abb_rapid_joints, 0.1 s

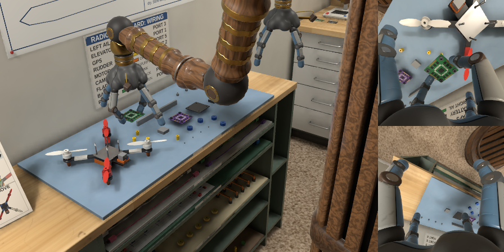R joints 71 46 -89 105 47 -101 -60, 602 -353 1061, 0 0 -100, 0 100 0, 195, tips 0 -110 179, 109 0 179, 0 109 179, -109 0 179. L joints -29 21 41 87 -13 -103 -82, 668 249 975, 0 -1 -100, -36 93 -1, 62, tips 0 41 179, 129 0 170, 0 -41 179, -128 0 170. Torso joints 631. Base. Camera -449 736 1598, 73 -47 -49, -55 -83 -3
T_ROB_R: MoveAbsJ [70.6,45.6,-89.3,104.8,46.6,-100.7,-60.3], vmax, fine, tool0;
T_ROB_R: g_MoveTo 195.4;
T_ROB_R: Set_thumb [0.0,-109.6,178.9];
T_ROB_R: Set_index [109.4,0.0,179.0];
T_ROB_R: Set_middle [0.0,109.4,179.0];
T_ROB_R: Set_ring [-109.4,0.0,179.0];
T_ROB_L: MoveAbsJ [-29.2,21.3,40.8,87.4,-13.4,-103.4,-81.7], vmax, fine, tool0;
T_ROB_L: g_MoveTo 62.0;
T_ROB_L: Set_thumb [0.0,40.8,178.9];
T_ROB_L: Set_index [129.2,0.1,169.8];
T_ROB_L: Set_middle [0.2,-40.7,179.0];
T_ROB_L: Set_ring [-128.0,0.0,170.4];
Set_torso [631.3];
Set_base [0.0,0.0,0.0];

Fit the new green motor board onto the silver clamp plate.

T_ROB_R: MoveAbsJ [70.6,45.6,-89.3,104.8,46.7,-100.7,-60.4], vmax, fine, tool0;
T_ROB_L: MoveAbsJ [-24.4,22.4,41.0,86.1,-14.7,-102.6,-85.4], vmax, fine, tool0;
T_ROB_L: g_MoveTo 47.1;
T_ROB_L: Set_thumb [0.0,36.0,177.3];
T_ROB_L: Set_index [128.8,0.9,170.1];
T_ROB_L: Set_middle [0.2,-34.5,177.2];
T_ROB_L: Set_ring [-128.0,0.0,170.3];
Set_base [-0.1,0.1,0.0];
